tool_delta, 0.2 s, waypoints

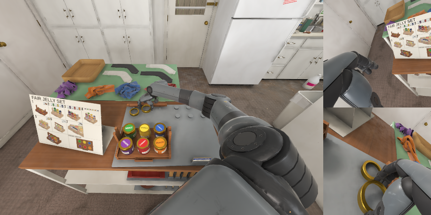R -109 630 602, 1 100 0, -97 1 25, 62, tips 16 8 124, 27 87 125, 6 86 125, -13 40 59. L -554 249 -20, 0 100 0, 57 0 -82, 96, tips 17 13 122, 29 -106 123, 6 -107 125, -18 -107 121. Base. Head -35 46. Camera 694, 0 72 69, 100 0 0

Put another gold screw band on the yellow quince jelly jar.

R510505453500500507485t502514499i499491500m500493499r500501499 L500500500 B500500500 E500500
